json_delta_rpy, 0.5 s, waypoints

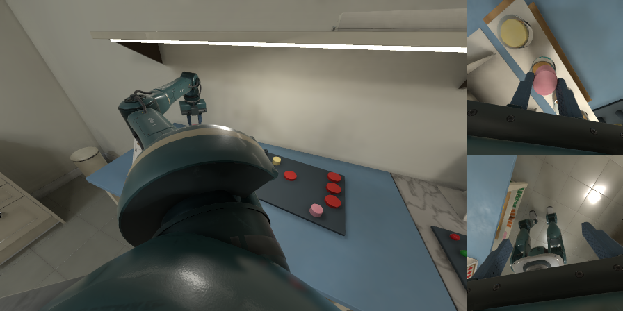R 327 -130 404, 0 0 -100, 0 -100 0, 110. L 43 804 208, -4 11 -99, 99 13 -3, 36. Base. Head 75 39. Camera 51 83 571, 20 76 -62, 97 -25 0

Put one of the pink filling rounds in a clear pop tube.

{"right": {"position": {"x": -0.1, "y": -0.1, "z": -0.1}}, "left": {"position": {"x": -4.2, "y": -2.6, "z": -21.8}, "rotation": {"roll": -1.0, "pitch": -1.8, "yaw": 0.0}, "grip": 0.31}, "base": {"forward": 0.1, "left": 0.1, "turn_left": 0.0}, "head": {"pan": -0.2, "tilt": 0.0}}
